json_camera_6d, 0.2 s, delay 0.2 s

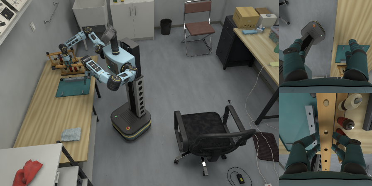R -757 -303 2110, 5 68 73, -8 -73 68, 25, tips 19 -19 131, 19 22 131, -19 22 131, -19 -20 131. L -401 -103 1667, 5 67 74, -100 10 -2, 112, tips 19 66 131, 19 -66 131, -19 -66 131, -19 66 131. Base. Camera 2262, -5 -68 -74
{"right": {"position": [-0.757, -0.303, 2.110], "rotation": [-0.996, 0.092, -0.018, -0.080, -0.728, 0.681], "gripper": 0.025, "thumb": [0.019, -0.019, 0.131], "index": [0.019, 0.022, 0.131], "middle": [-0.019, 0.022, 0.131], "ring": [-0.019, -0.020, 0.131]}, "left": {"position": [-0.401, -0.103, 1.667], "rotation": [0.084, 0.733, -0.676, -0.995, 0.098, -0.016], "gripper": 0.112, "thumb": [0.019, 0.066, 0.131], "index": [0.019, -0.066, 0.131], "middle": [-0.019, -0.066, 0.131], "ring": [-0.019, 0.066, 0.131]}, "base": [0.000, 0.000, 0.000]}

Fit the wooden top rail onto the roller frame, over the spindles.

{"right": {"position": [-0.768, -0.344, 2.112], "rotation": [-0.996, 0.093, -0.016, -0.079, -0.731, 0.678], "gripper": 0.011, "thumb": [0.019, 0.000, 0.122], "index": [0.019, -0.009, 0.116], "middle": [-0.019, -0.009, 0.116], "ring": [-0.019, 0.010, 0.116]}, "left": {"position": [-0.401, -0.103, 1.667], "rotation": [0.083, 0.732, -0.676, -0.995, 0.098, -0.016], "gripper": 0.112, "thumb": [0.019, 0.066, 0.131], "index": [0.019, -0.066, 0.131], "middle": [-0.019, -0.066, 0.131], "ring": [-0.019, 0.066, 0.131]}, "base": [0.000, 0.000, 0.000]}
